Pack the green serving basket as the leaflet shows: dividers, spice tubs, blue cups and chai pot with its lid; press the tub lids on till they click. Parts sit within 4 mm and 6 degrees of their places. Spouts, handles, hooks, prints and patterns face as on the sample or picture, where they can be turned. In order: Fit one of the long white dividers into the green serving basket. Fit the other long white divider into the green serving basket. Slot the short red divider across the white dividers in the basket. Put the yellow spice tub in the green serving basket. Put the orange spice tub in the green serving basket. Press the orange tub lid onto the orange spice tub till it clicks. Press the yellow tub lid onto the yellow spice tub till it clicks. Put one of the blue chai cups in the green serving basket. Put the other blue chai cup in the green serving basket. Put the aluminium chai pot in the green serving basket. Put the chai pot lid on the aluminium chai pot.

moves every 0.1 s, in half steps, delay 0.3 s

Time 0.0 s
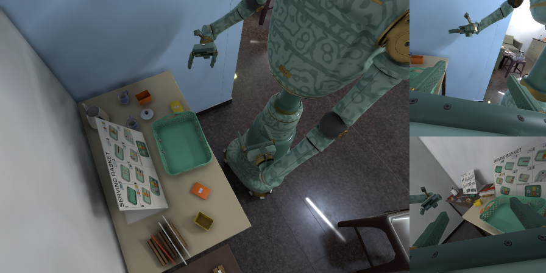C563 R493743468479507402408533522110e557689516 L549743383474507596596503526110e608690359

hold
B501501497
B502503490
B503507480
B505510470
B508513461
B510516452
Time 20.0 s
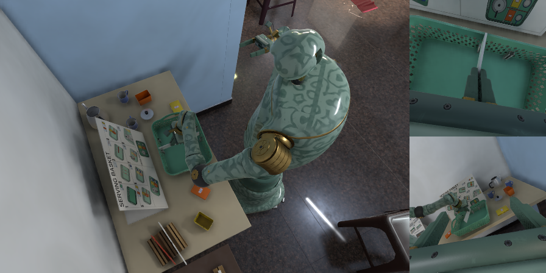C563 R550743495408507462466533588110e652743465 L457806394459590484465501594003e498748333

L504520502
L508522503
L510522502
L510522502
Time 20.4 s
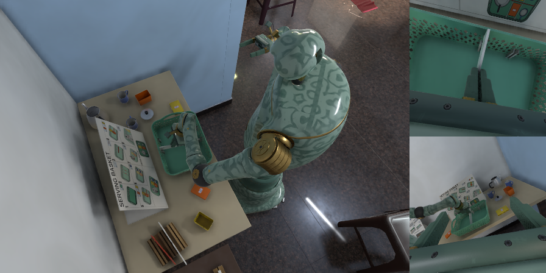C563 R550743495408507462466533588110e652743465 L457811394459590484465501594003e499749333

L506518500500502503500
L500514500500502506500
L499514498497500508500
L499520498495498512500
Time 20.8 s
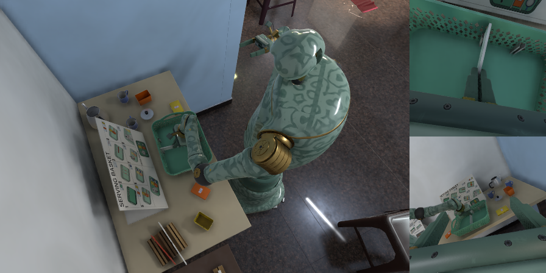C563 R550743495408507462466533588110e652743465 L459815395459590484465500594003e500750335

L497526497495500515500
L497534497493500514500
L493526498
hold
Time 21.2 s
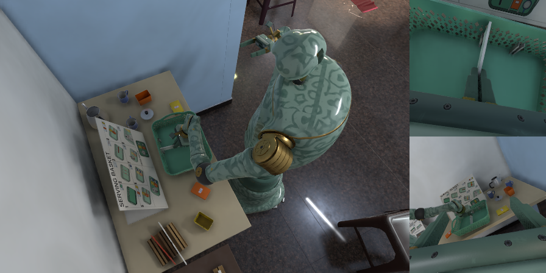C563 R551743495408507462466533588110e652743465 L459816395452586483466500594003e501751336

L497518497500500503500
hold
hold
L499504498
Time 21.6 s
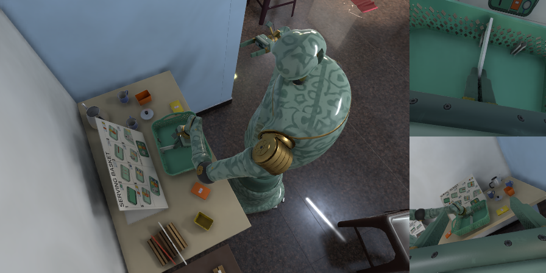C563 R551743495408507462466533588110e652743465 L459818395448583481466500594003e502752337

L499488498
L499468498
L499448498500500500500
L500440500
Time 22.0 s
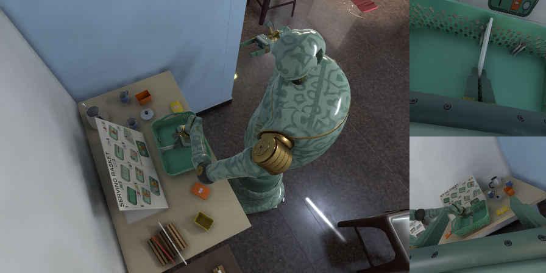C563 R550743495408507462466533588110e652744465 L459817395448583481466500594003e502753337

L501438502
L500450500
L500464500
L500482500
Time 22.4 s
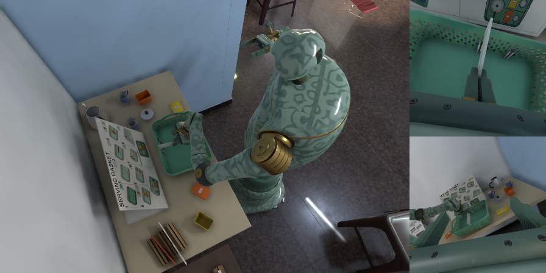C563 R550743495408507462466533588110e652743465 L459807395448583481466500594003e501752335

L500494500
hold
hold
L502504499503500492500
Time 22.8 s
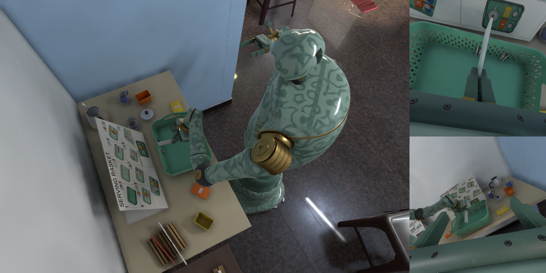C563 R550743495408507462466533588110e652743465 L459800395448583481466500594003e501751334

L503508500505500485500
L503512500507500481500
L503514500509500477500
L503514500511500472500
L503514500511502472500
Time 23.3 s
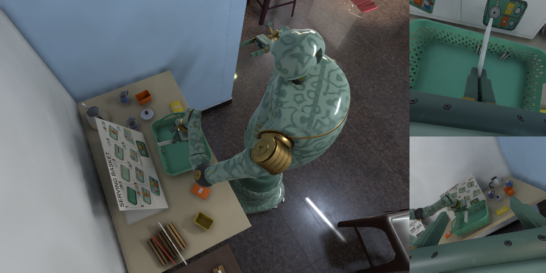C563 R550743495408507462466533588110e652743465 L459801395452586483466500594003e500751333

L503512500507502478500
L503512500505500485500
L501518502503500492500
L502524499
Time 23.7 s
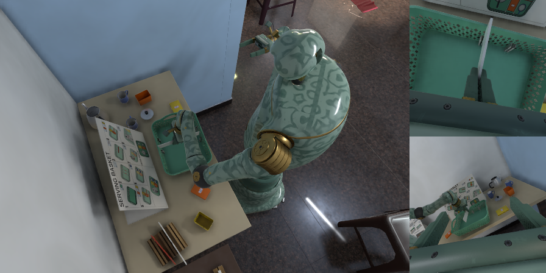C563 R550743495408507462466533588110e652743465 L460805395471595490467500594003e499749332

L502524499
L503520500500500500500
L503518500
L503518500
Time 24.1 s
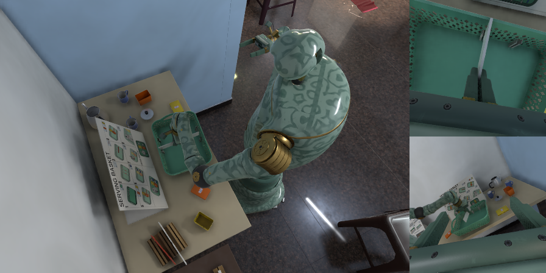C563 R550743495408507462466533588110e652743465 L460809395477597491467500594003e499749332

L504520502
L508522503
L510524502
L510522502
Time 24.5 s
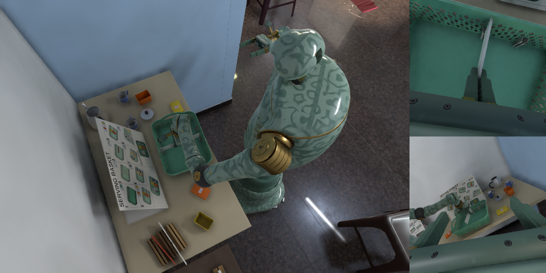C563 R550743495408507462466533588110e652743465 L460813395477597491467501594003e500750333

L504518502
L500514500498500504500
L499514498497500508500
L497512500496500514500
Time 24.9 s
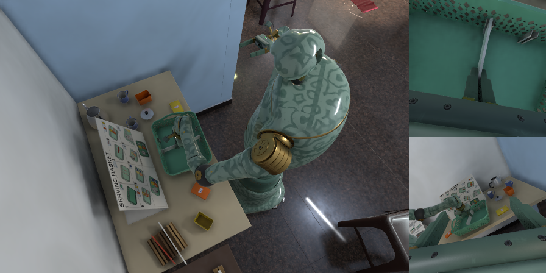C563 R550743495408507462466533588110e652743465 L462818396477597491467501594003e501752334

L497514500495500515500
L499516498495500515500
L499512498
L500504500500500503500
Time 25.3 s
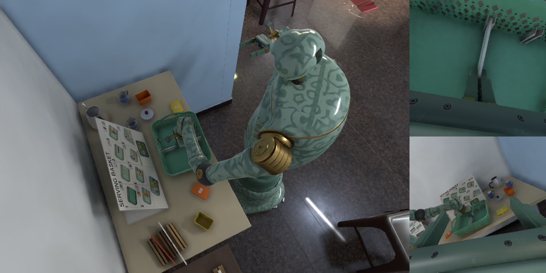C563 R550743495408507462466533588110e652743465 L461821396470595489467501594003e503753336

hold
hold
L502502499500500497517
hold
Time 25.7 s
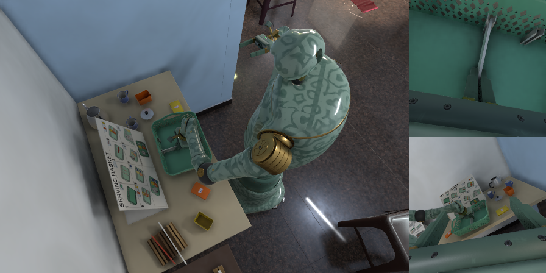C563 R550743495408507462466533588110e652743465 L461823396464592487467500594003e504754337

hold
L500498500
L504486502
L511466504
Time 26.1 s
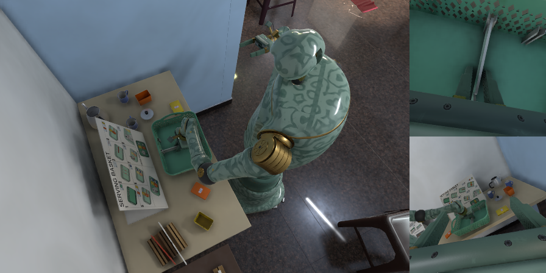C563 R550743495408507462466533588110e652743465 L461824396465593487467501594020e504754337

L515450503500498503500
L515438495500494503500
L510440475498486501500
L505446448498476501500e500498463
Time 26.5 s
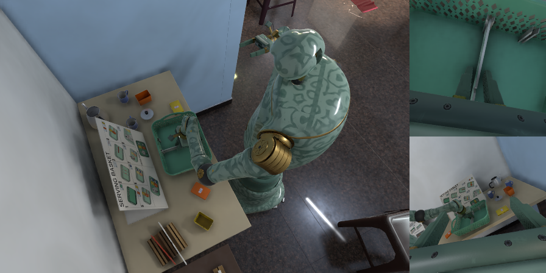C563 R550743495408507462466533588110e652743465 L463819396465593487467501594020e504754336

L500456423497468503500
L496462413497464503500
L497468410497462503504
L497468410495460504500
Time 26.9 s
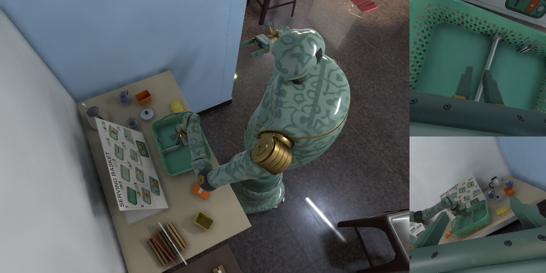C563 R550743495408507462466533588110e652743465 L465807389465592482455500589020e504754330

L497472410495460504500
L498476409497462503500
L499484411496462501500
L499492411494460502500
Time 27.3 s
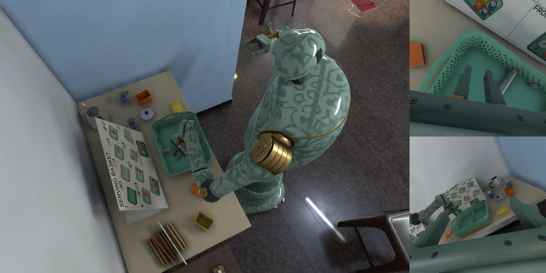C563 R550743495408507462466533588110e652743465 L464800370469591472432500573024e507754319

L498496412494460502500e502482451
L498498412496462501500e486464441
L498498412496462501500e480452438
L499500413496462501500e489456444
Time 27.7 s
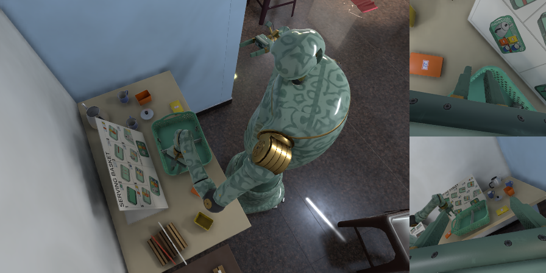C563 R550743495408507462466533588110e652743465 L464797349478589461412500548024e510752306

L501498415496462501500
L502498414494464500500
L501498415494464500500
L501498415496462501500
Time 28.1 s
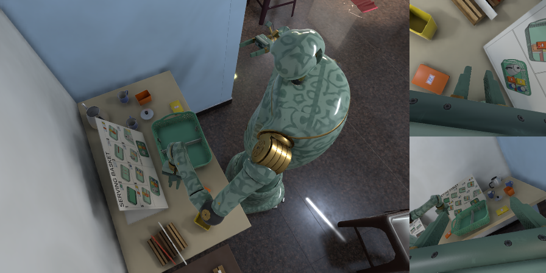C563 R550743495408507462466533588110e652743465 L464796333488588454403500525024e507745297

L501500415497462500500
L501498415496464498500
L502498416496464498500e511480472
L503498418496462501500
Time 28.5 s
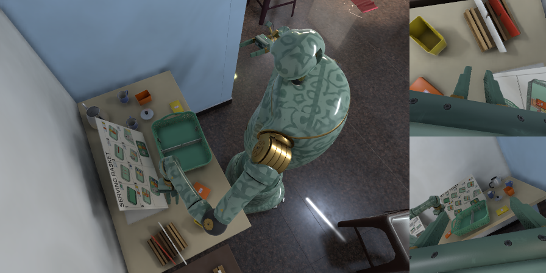C563 R550743495408507462466533588110e652743465 L464796312504586450400500493024e509737285

L502498419494462500500
L500498418496464498500
L500506421496464498500
L501516425496466498500
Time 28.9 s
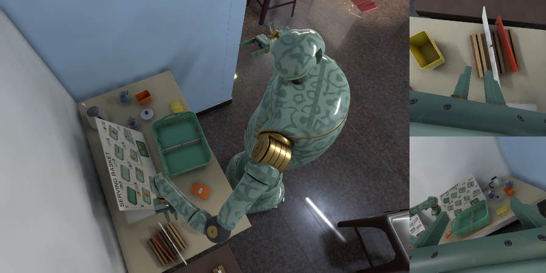C563 R550743495408507462466533588110e652743465 L464796294519585450406500466024e511732279

L500524436497472500500
L501526452497480500500
L502522472499488498500
L501510489500494500500
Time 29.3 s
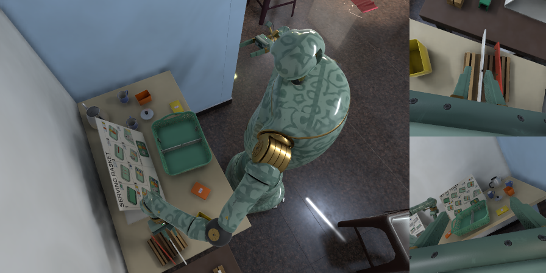C563 R550743495408507462466533588110e652743465 L464799278532583454418501443024e511731278

hold
L500498500
hold
hold
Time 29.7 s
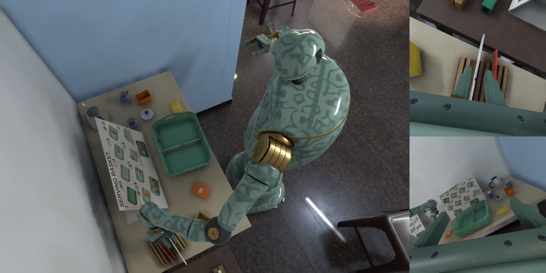C563 R550743495408507462466533588110e652743465 L465802274535583456421501438024e511732279

L505522493
L511544485
L516556478
L517558474498502501500
L517548477
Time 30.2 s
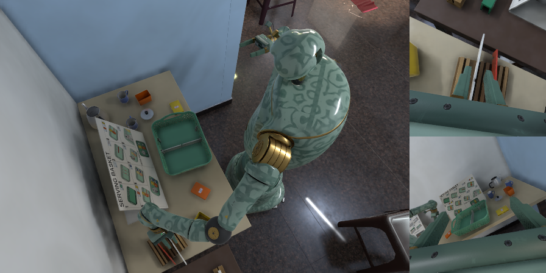C563 R550743495408507462466533588110e652743465 L466807272535583456421501438024e512734280

L513532484
L508516491
hold
hold
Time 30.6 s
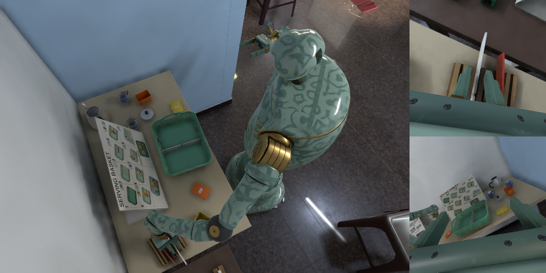C563 R550743495408507462466533588110e652743465 L469816268535583455421500439024e513737282

hold
L500500500500500500476
hold
hold
hold
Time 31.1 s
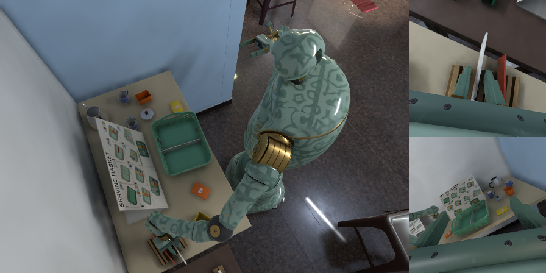C563 R550743495408507462466533588110e652743465 L469818267534583455421500439024e514738282

hold
hold
L500476500
L500452503
L499428511501504502500
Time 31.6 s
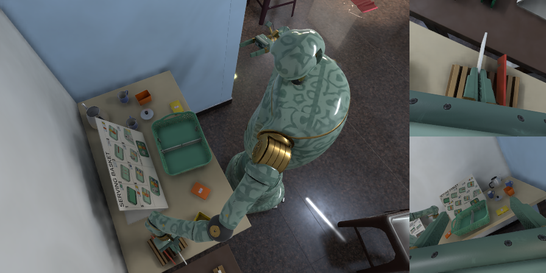C563 R550743495408507462466533588110e652743465 L469818267534583455421500439003e513738282

L497412524503508500500
L495402534502512499500
L494404545502516499500
L491424560502524499500
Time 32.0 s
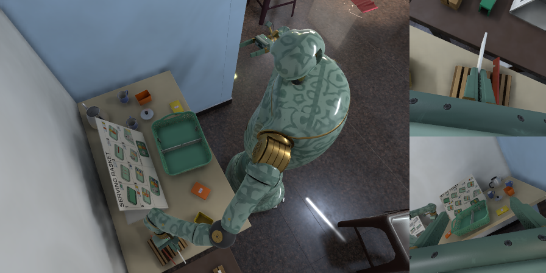C563 R550743495408507462466533588110e652744465 L469806269532583455419499441003e515733277

L490452574502530499500
L488478590502534499500
L487496598503536500500e480538535
L485504602503538500500e478542542
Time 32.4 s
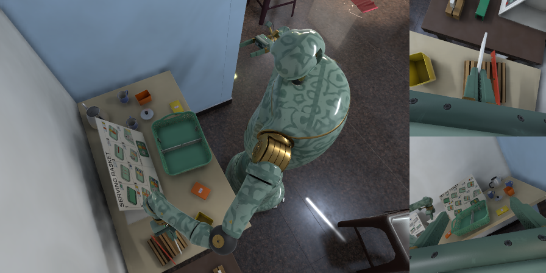C563 R550743495408507462466533588110e652743465 L467789280525584451411500454003e514723271

L485508602503538500500e470528542
L485508602503538500500e463516543
L487506601504538499500e463514545
L487506601504540499500e464512550
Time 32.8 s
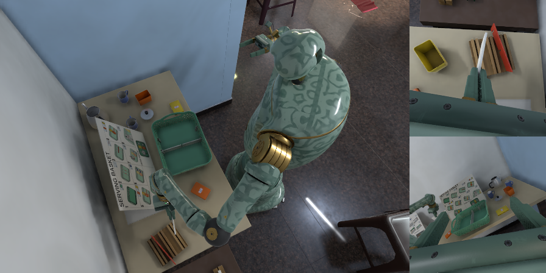C563 R550743495408507462466533588110e652743465 L465788301511584447402501480003e510729278

L487508601504540499500e468516554
L485506602504538499500e467514557
L487506604503538500500e471518562
L487506604503538500500
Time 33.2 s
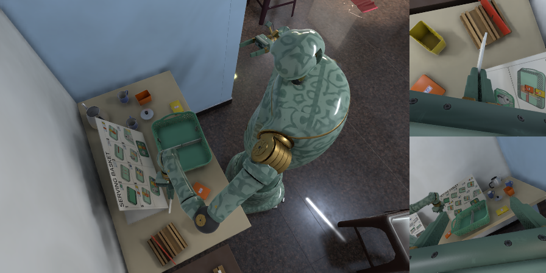C563 R550743495408507462466533588110e652743465 L461789323496585448400501509003e502732288

L490506604504538499500
L490506604504540499500
L488506603504540499500
L487506604504538499500
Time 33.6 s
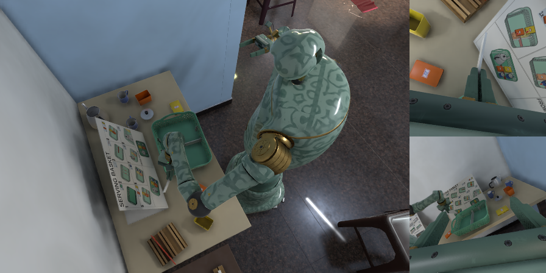C563 R550743495408507462466533588110e652743465 L458791346482586453407501537003e495736302

L488506605503538497500
L490508604502540499500
L490506604503540500500
L490506604504540499500e500504571
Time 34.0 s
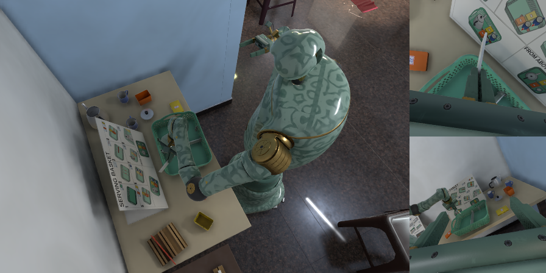C563 R550743495408507462466533588110e652743465 L455792371470588463424502565003e493742322

L490506604503538497500e505504570
L490506601503538497500
L492506594503536497500
L493504575503528497500
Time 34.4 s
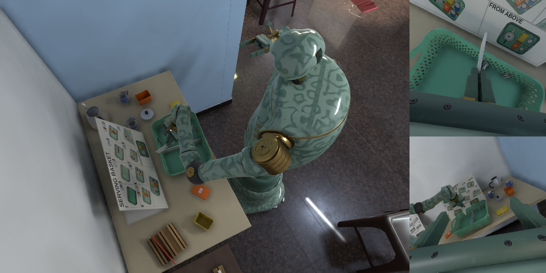C563 R550743495408507462466533588110e652743465 L453794394462589474446502584003e493743338

L495504552502520499500
L497502527
L499500508503504500500
hold
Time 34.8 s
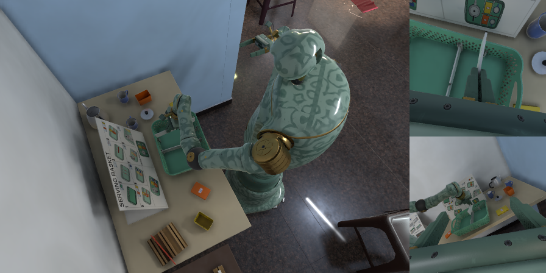C563 R550743495408507462466533588110e652744465 L452795409459589482464502593003e493741348

hold
L500500497
hold
L500514497
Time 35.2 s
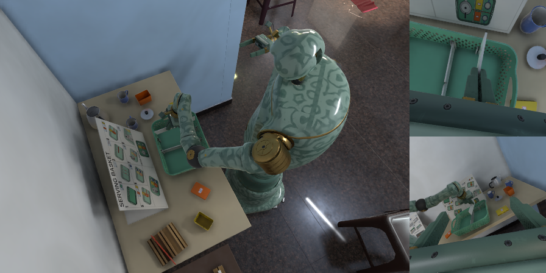C563 R550743495408507462466533588110e652744465 L451795411458590485467501594003e493740350

L499536498
L500552500
L500552500500498500500
L500536500
L500514500
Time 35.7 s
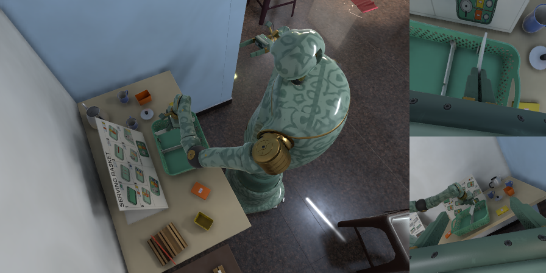C563 R550743495408507462466533588110e652744465 L451799411458590484467501594003e494741350

hold
hold
hold
L502506499
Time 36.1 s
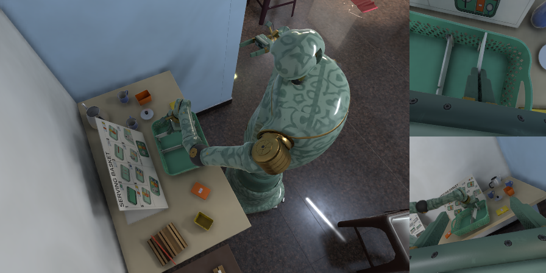C563 R550743495408507462466533588110e652744465 L451807411458590484466501594003e496742352

L502512499500502500500
L503516500
L501518502
L504520502
L508522503
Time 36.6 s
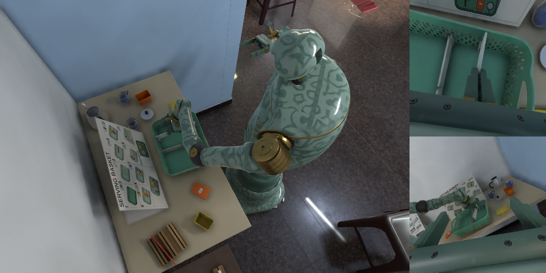C563 R550743495408507462466533588110e652744465 L451808411458590484467501594003e496743352

L507524502
L506522500
L503518500500500503500
L500514500498500504500
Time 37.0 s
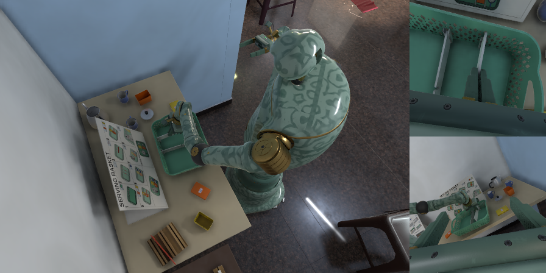C563 R550743495408507462466533588110e652744465 L452812412458590484467501594003e497744354

L500512500497500508500
L499512498495500512500
L502514499495500515500
L502514499496500514500
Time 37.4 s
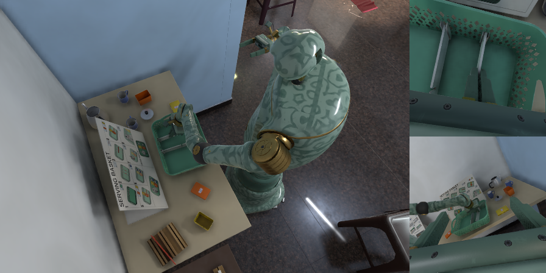C563 R550743495408507462466533588110e652744465 L452817412457589484467501594003e499745356

L500510500498500510500
hold
hold
L500502500500500500517
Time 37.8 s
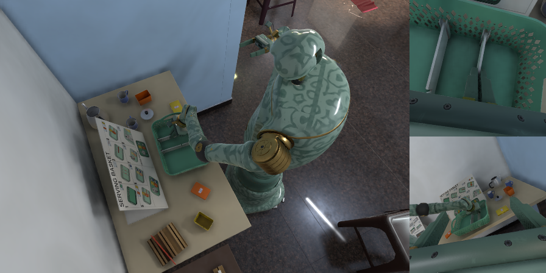C563 R550743495408507462466533588110e652743465 L452820411447583480466501594003e502746359

hold
hold
hold
L502494499
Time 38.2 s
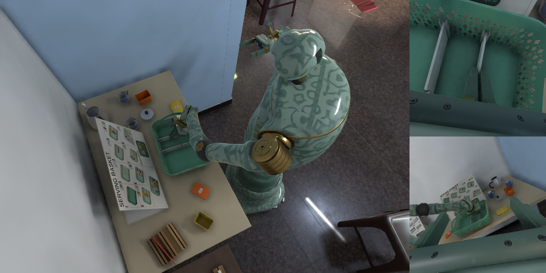C563 R550743495408507462466533588110e652743465 L452820412447582480466501594003e502746359

L511478504
L522464507
L527454501500502500500
L524452485500504500500
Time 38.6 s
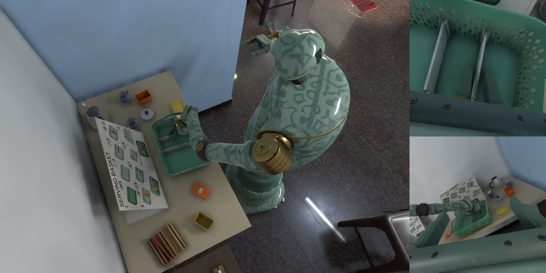C563 R550743495408507462466533588110e652744465 L453819412447582480467501594020e502746358

L515456456500510500500
L507464425500516500500e475500397
L503470405500520500500
L501474397497520500504
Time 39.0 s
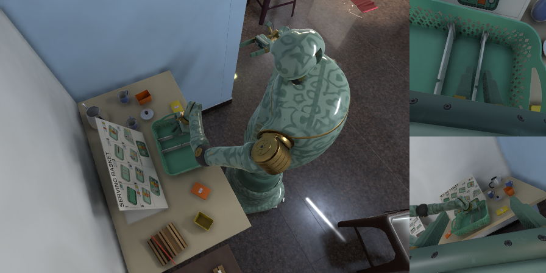C563 R550743495408507462466533588110e652744465 L457811411446582481468501595020e501748353

L501476394497522500500
L501476394500522500500
L502476392500522500500
L502478392499522498500
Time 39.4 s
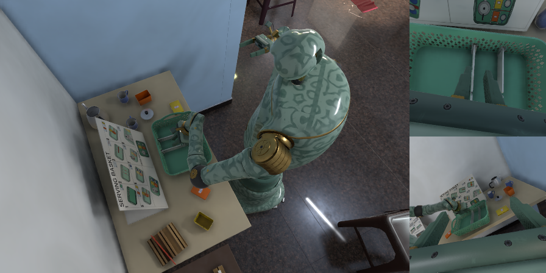C563 R550743495408507462466533588110e652743465 L459804393444582489481501598024e496746328

L501480394499522498500
L501482394500522500500
L502484392500522500500
L504488394499522498500
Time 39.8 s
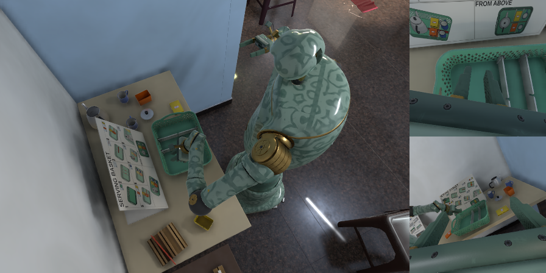C563 R550743495408507462466533588110e652743465 L459799370443582498498501600024e497737301

L504490394499522498500
L502492395500522500500
L502494395500522500500
L504494394500522500500
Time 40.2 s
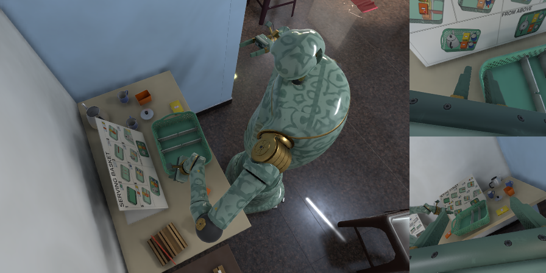C563 R550743495408507462466533588110e652743465 L460796344444583509517501599024e508717274

L505496393502522499500
L505496395502522499500
L505496395500524497500
L504496401500522497500
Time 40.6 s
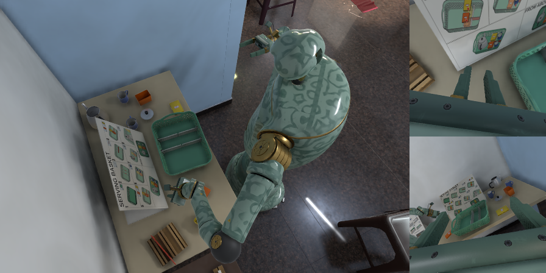C563 R550743495408507462466533588110e652743465 L460794324446583516531501595024e517705264

L503496418500518500500
L502496435500514500500
L501496449500510500500
L500498457500510500500
